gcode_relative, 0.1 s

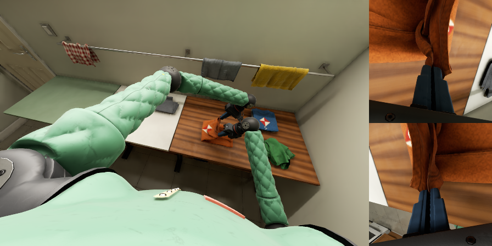R 596 -115 121, 9 56 -83, 6 -83 -55, 3. L 743 -116 122, -9 55 -83, 6 83 55, 2. Base. Camera 135 13 827, 57 14 -81, 24 -97 0

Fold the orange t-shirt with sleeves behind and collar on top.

T1 G91 G1 X0.0 Y-5.9 Z-7.7 A0.4 B0.1 C0.1 S1.0
T2 G91 G1 X0.0 Y-6.3 Z-7.6 A0.6 B0.0 C0.1 S0.6
